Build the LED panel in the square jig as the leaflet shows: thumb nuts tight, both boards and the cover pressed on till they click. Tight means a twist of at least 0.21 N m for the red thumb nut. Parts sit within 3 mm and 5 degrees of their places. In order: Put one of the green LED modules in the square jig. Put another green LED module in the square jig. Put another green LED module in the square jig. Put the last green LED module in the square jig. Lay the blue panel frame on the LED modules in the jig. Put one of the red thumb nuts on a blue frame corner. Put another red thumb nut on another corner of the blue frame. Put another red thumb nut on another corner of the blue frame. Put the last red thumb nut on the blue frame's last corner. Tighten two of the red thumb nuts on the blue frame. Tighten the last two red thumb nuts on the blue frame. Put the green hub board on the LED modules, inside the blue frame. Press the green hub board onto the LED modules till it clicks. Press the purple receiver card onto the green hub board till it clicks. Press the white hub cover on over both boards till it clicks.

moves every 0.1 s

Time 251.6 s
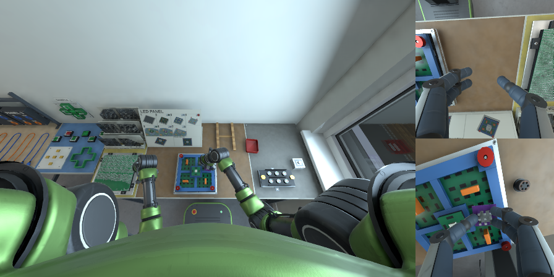C560 R497723321504600500599496484021t500480645i512518646m488518646e556658244 L412712307500600500401500514044t500531645i512470647m488470646e451655221 E500560

R445502490500485501500
R459501492500489501500
R472500495499493501500
R484500497499496501500
hold
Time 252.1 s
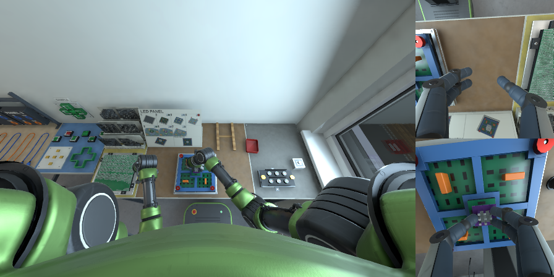C560 R481724319503600500600497500021t500480645i512518646m488518646e550658251 L412712307500600500401500514044t500531645i512470647m488470646e451655221 E500560

hold
hold
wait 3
R502500499
hold
hold
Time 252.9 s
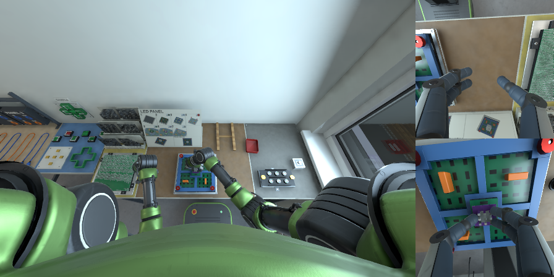C560 R480724319503600499600497500021t500480645i512518646m488518646e550658252 L412712307500600500401500514044t500531645i512470647m488470646e451655221 E500560

hold
hold
R500499498501500500500
R500500497502500500500
R500501497
R500502498
